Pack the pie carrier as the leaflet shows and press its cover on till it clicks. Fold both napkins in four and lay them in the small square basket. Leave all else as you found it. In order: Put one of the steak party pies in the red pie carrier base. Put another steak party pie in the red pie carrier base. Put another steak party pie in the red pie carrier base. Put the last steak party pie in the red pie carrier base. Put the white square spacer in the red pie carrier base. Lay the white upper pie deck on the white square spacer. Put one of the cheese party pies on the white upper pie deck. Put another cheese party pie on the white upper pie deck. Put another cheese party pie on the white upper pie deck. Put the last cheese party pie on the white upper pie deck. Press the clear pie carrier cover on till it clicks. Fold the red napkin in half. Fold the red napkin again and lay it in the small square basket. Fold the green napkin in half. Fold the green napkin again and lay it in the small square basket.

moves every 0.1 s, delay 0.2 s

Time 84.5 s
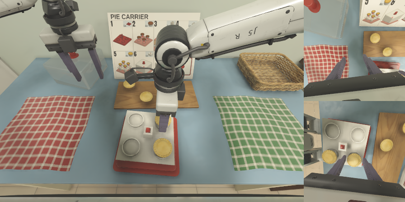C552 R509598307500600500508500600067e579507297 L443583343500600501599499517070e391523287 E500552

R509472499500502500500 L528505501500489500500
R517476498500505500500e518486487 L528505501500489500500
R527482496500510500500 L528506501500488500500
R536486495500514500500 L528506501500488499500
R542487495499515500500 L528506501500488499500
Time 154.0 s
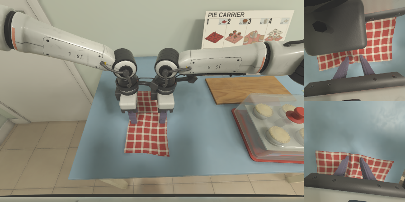C552 R510619322500600500503500400035e580535302 L481619322500600500502500400043e420514300 E500552

hold
hold
hold
R500502500500500500490 L499502500500500500490
L499502500500500500490
hold
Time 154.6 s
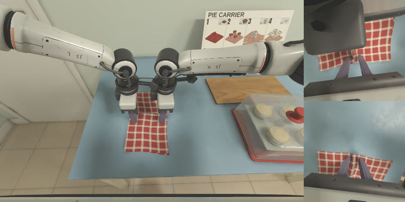C552 R510619322500600500503500400034e580535302 L481619322500600500502500400024e420514300 E500552

hold
hold
hold
R501502500500500500490 L499502501500500500490
hold
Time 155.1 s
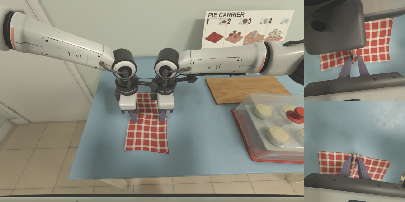C552 R510619322500600500503500400024e580535302 L481619322500600500502500400023e419514300 E500552

hold
hold
hold
hold
R501503500500500500493 L499502500500500501493
R501503500500500500493 L499502500500500501493
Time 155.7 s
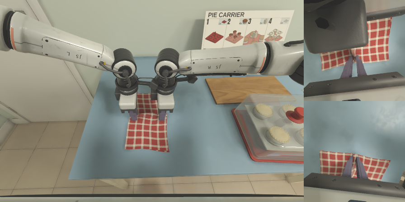C552 R510619322500600500503500400015e580535302 L481619322500600500502500400014e419514300 E500552

R501502500499500500493
R501502500499500499495
R501503500500500499495
R501503500500500500495
R501503499
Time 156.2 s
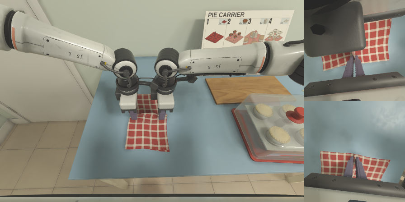C552 R510619322500600500503500400009e580535302 L481619322500600500502500400007e420514300 E500552

hold
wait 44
R501497499 L499495500
R501489499 L499488500
R500484499 L499483500
R500481500 L500481499499500500495
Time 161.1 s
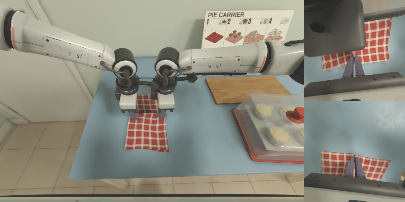C552 R510618322500600500503500400003e581535302 L481618322500600500502500400006e420514300 E500552

R500481500 L500481500
R500481500 L500481500500500500500
R500478500 L500479500
R500476500 L500476500
R501473500 L500473500
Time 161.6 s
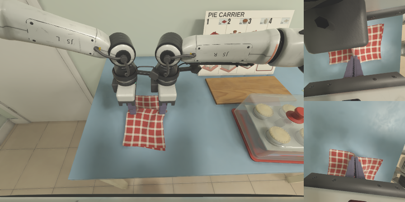C552 R510608322500600500503500400003e581530301 L481608322500600500502500400002e418509297 E500552

R501471500 L500471500
R500469500 L500469500
R500469500 L499469500
R500469500 L499469500
R501469500 L500468500
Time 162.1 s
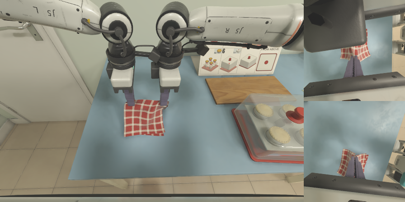C552 R510593322500600500503500400003e582523300 L481593322500600500502500400002e415502294 E500552

R501468500 L500468500
R500467501 L500468501e501486491
R500465501 L499466501e501485491
R500464501e495478495 L500464501e501486491
R500465501e494472492 L500465501
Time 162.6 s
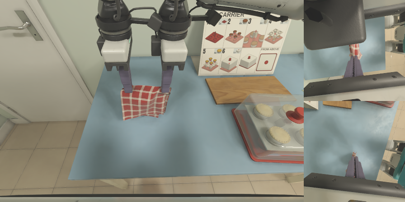C552 R510575322500600500503500400003e581515299 L481575322500600500502500400002e414495289 E500552

R500467501e494473491 L500467501
R500470501e494476491 L500470501
R500474501e494477490 L500474501
R500478501e495479490 L500478501
R500481501e495481490 L499482501
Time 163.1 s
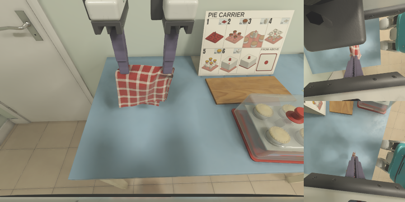C552 R510557323500600500503500400003e579502295 L481557323500600500502500400002e416489285 E500552

R500486501e496487493 L500486501
R500490501 L500490501
R501495500 L500495500
hold
hold
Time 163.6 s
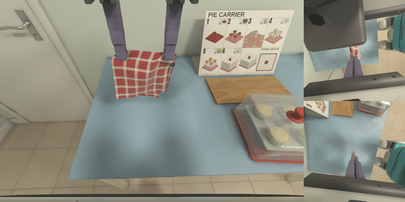C552 R510547323500600500503500400003e576493291 L481547323500600500502500400002e417486284 E500552

hold
hold
hold
hold
hold
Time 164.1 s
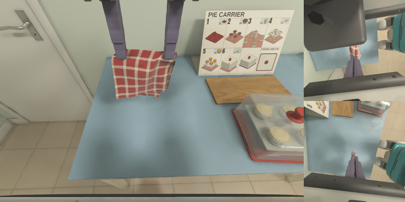C552 R510547323500600500503500400003e576493290 L481547323500600500502500400002e417486284 E500552

R500501500500500501500 L499500500500500501500
R499503500500500503500 L499500500500500503500
R498506501500500506500 L499500500500500506500
R498508501500500508500 L498499500500500508500
R497510500500500510500 L498500500500500511500
R496512499500500512500 L497500500500500513500
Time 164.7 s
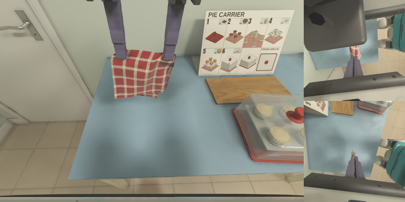C552 R510548323495600500503500400003e579494291 L481547323495600500502500400002e420485284 E500552

R495514499499500514500 L497500500500500514500e530492499
R493515500499500515500 L497500500499500515500e534489495
R491515500499500516500 L496500500499500516500e537490493
R491515500499500516500 L496500500500500516500e537493493
R491514499500500516500 L496500500500500515500e533498496
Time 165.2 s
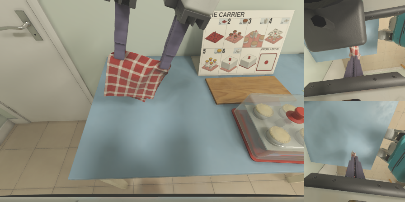C552 R507555323472596499503500400003e592503290 L479547323472596499502500400002e434481284 E500552

R490513499500501515500 L496500500500500515500
R489512500499500514500 L496500500500500515500
R489512500499500513500 L497500500500500514500
R491510500500500512500 L497500500500500511500
R493507500500500510500 L497500500500500509500
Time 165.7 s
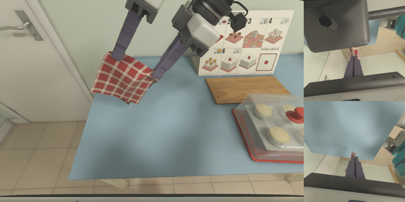C552 R501563323446584499503500400003e603516289 L477547323446584499503500400002e452481282 E500552

R494505500500500506500 L498500500500500507500
R496503500500500504500 L499500500500500505500
hold
R500500500
hold
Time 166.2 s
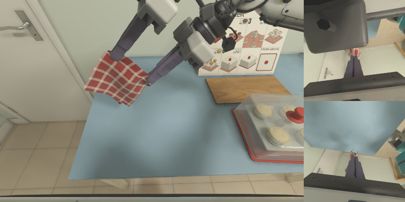C552 R497566323434575498503500400003e607524287 L476547323433574498503500400002e460484282 E500552

hold
hold
hold
hold
hold
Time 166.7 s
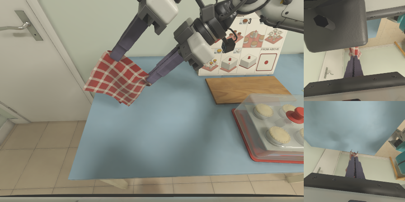C552 R497566323433574498503500400003e608524287 L476547323433574498503500400002e460484282 E500552

R500500500500500500523
hold
hold
hold
hold
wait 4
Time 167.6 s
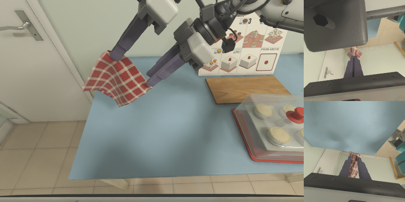C552 R497566323433574498503500400026e608524287 L476547323433574498503500400002e460484282 E500552

hold
hold
hold
hold
hold
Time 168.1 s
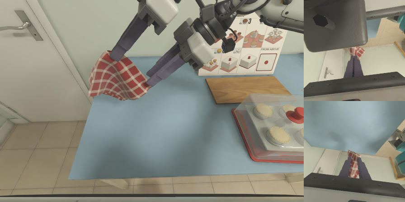C552 R497566323433574498503500400026e608524287 L476547323433574498503500400002e460484282 E500552

hold
hold
hold
hold
hold
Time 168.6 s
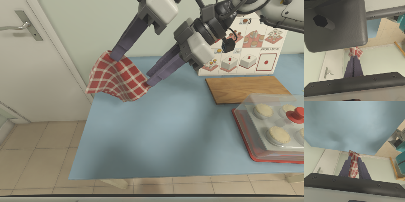C552 R497566323433574498503500400026e608524287 L476547323433574498503500400002e460484282 E500552

hold
hold
hold
hold
hold
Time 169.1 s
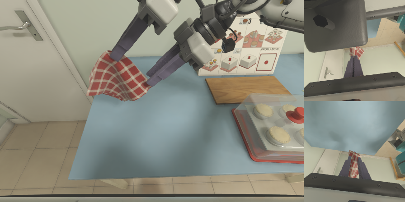C552 R497566323433574498503500400026e608524287 L476547323433574498503500400002e460484282 E500552

hold
hold
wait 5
R500501499500500500536
R499501498
R499501498
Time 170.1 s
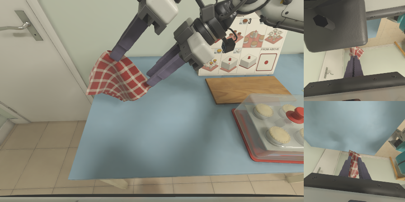C552 R497566323433574498503500400026e608524287 L476547323433574498503500400002e460484282 E500552

R499501499
R499501499500500501500
R498502499500500502500
R496503499500500504500
R494504499500500506500
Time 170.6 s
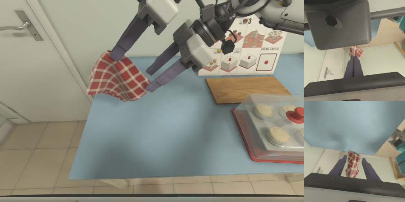C552 R497567322433574498502500400062e608524287 L476547323433574498503500400002e460484282 E500552

R492505499499500508500
R490506499499500509500
R491505499500500507500
R494503499500500505500
R497502500500500503500
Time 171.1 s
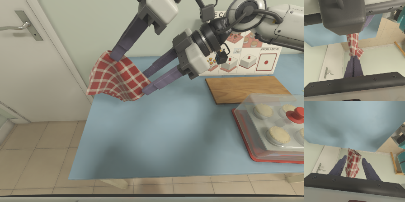C552 R493569322425566498503500400062e609530286 L476547323433574498503500400002e460484282 E500552

hold
hold
hold
R501500500500500500488
hold
R500500500
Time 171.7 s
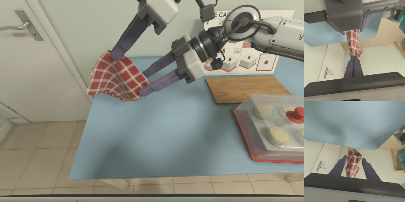C552 R492570322421562498503500400062e610533286 L476547323433574498503500400002e460484282 E500552

hold
hold
hold
R500500500500500500488
hold
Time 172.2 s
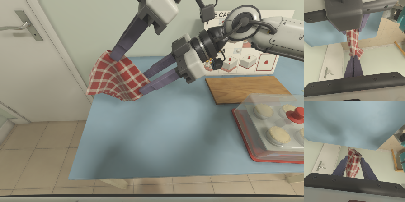C552 R492570322421562498503500400050e610533286 L476547323433574498503500400002e460484282 E500552

R500500500500500500488
hold
R500500501500500500490
hold
hold
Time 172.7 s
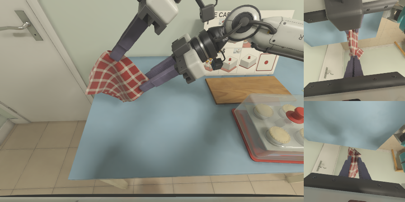C552 R492570322421562498503500400017e610533286 L476547323433574498503500400002e460484282 E500552

hold
R500500500500500500492
hold
R500500501500500500497
hold
R500500500500500500504
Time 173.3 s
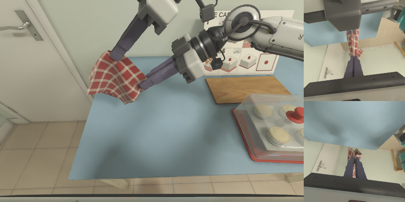C552 R492570322421562498503500400009e610533286 L476547323433574498503500400002e460484282 E500552

hold
hold
R500500500500500500497
hold
hold
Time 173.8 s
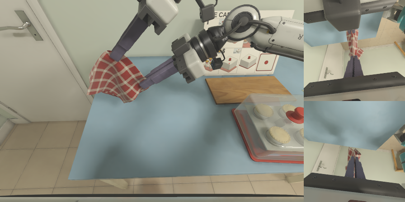C552 R492570322421562498503500400004e610533286 L476547323433574498503500400002e460484282 E500552

R500500500500500500509
hold
hold
hold
hold
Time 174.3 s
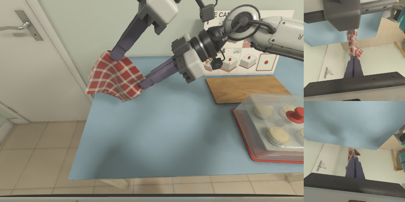C552 R492570322421562498503500400003e610533286 L476547323433574498503500400002e460484282 E500552

hold
hold
hold
hold
hold
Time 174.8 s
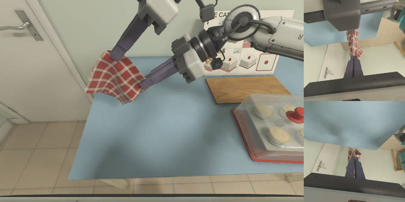C552 R492570322421562498503500400004e610533286 L476547323433574498503500400002e460484282 E500552

hold
hold
R500500500500500500497
hold
hold
R500500500500500500507
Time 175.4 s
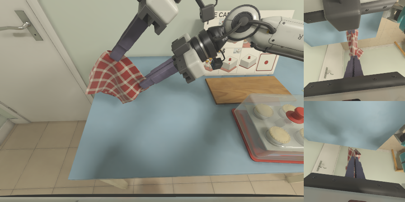C552 R492570322421562498503500400004e610533286 L476547323433574498503500400002e460484282 E500552

R500500500500500500507
hold
hold
hold
hold
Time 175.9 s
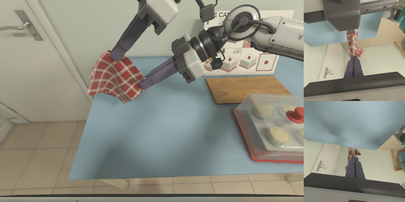C552 R492570322421562498503500400003e610533286 L476547323433574498503500400002e460484282 E500552

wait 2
R502499500500500499500 L500500500500500499500
R503498500500500497500 L501500500500500497500
R506496500500500494500 L501499500500500495500
R508495500500500492500 L501499500500500493500
R510493501501500489500 L502500500500500491500
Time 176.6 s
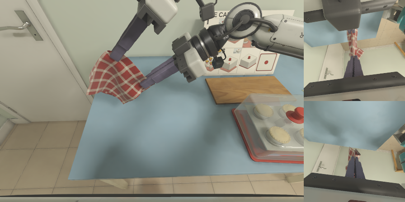C552 R492570322423563498502500400003e610532286 L476547323434575499503500400002e459484282 E500552

R512492501501500487500 L503500500500500490500
R513490501500500485500 L503499500501500489500
R513488501500500484500 L503499500501500487500
R513486501500500483500 L503499500500500486500
R513485501501500482500 L503499500500500486500
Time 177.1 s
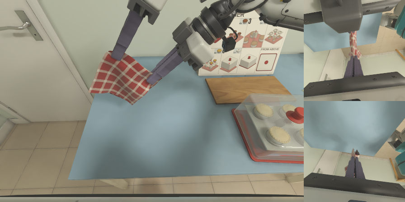C552 R498566323437578499502500400003e606522288 L477547323448585499502501400002e450481282 E500552

R513485501501500482500 L503499500500500486500
R512484500500500482500 L503499500500500486500
R511483500500500482500 L503498500500500486500
R510483501501500483500 L503498500500500487500
R508484501501500485500 L503499500500500488500
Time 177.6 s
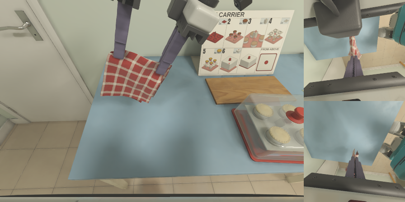C552 R505558323466594499502500400003e595507290 L479546323472596500502500400002e436479281 E500552

R507486500500500486500 L503499500500500489500
R505488500500500488500 L502499500501500491500
R503490501500500490500 L502499501501499492500
R503493501500500493500 L501499500500500495500
R502496500501500496500 L501499500499500497500
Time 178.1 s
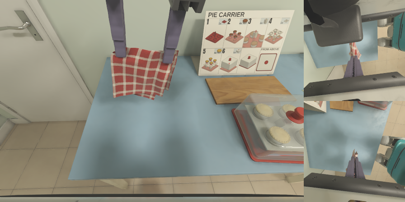C552 R509549323493600500502500400003e581496291 L481545323494600500502500400002e423480280 E500552

R501498500
L500500500
hold
hold
hold
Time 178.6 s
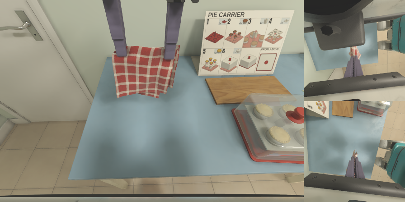C552 R510547323500600500502500400003e577493291 L481545323500600500503500400002e420480280 E500552

hold
B500500497
B499500490
B498500483
B497500476
R501500500 B496500470
R501500500 B495500464
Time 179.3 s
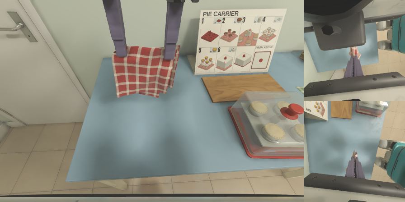C552 R510547323500600500502500400003e576494292 L481545323500600500503500400002e420480279 E500552

L501500500 B494500457
B494500451
B494501446
R501500500 B493501441
B492500436
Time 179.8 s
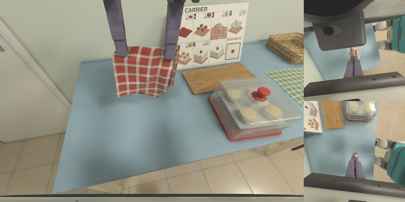C552 R510547323500600500502500400003e575494293 L481545323499600500503500400002e419480279 E500552

B491500432
L501500500501501500500 B491501428
B491501424
B490501422
R501500500 B490501420
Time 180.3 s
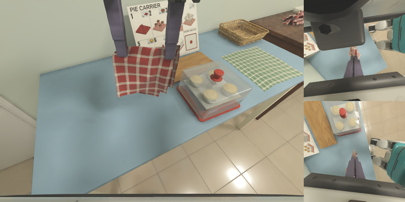C552 R510547323499600500502500400003e575494293 L482545323499600500502500400002e419480278 E500552

B490501418
B490500417
B489500416
B489501416
B490501417
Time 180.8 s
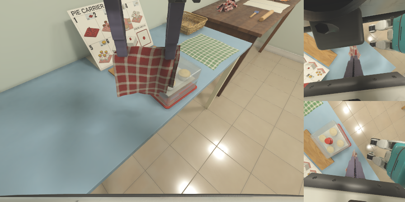C552 R511547323499600500502500400003e575494294 L482545323499600500502500400002e418480278 E500552

B490501419
R500500500 B490501420
B490501422
B491500425
B491500429
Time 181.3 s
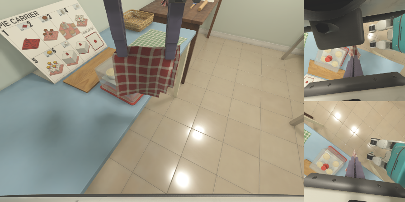C552 R510547323499600500502500400003e575494293 L482545323499600500502500400002e418480278 E500552

B492501433
B492501437
B493500442
B494500447
R500500500 B494500453
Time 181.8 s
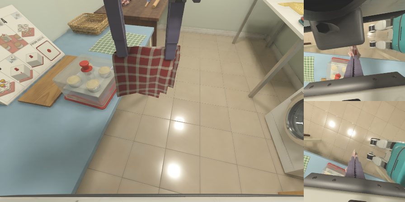C552 R511547323499600500502500400003e576494293 L482545323499600500502501400002e419480278 E500552

L499500500 B495500458
B496500465
L499500500 B496501471
B497500478
R499500500 B498500485
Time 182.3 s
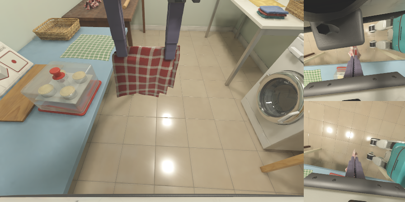C552 R510547323499600500502500400003e576494292 L481545323499600501502501400002e420480279 E500552

L499500500500499500500 B499500492
B500500497
R499500500 B504500500
B509500500
B514500500
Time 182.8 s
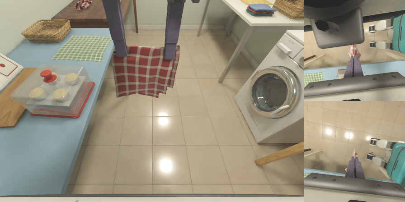C552 R510547323500600500502500400003e577494291 L481545323500600501503501400002e420480280 E500552

B518500500
B522500500
B527500500
B532500500
B536500500
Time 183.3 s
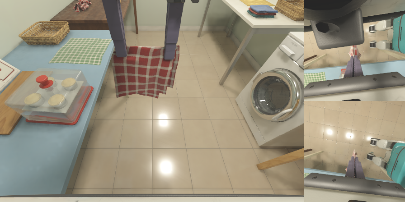C552 R510547323500600501502501400003e577494289 L481545323500600501503501400002e420480278 E500552

B540500500
B544500500
B548500499
B551500499
B554500500
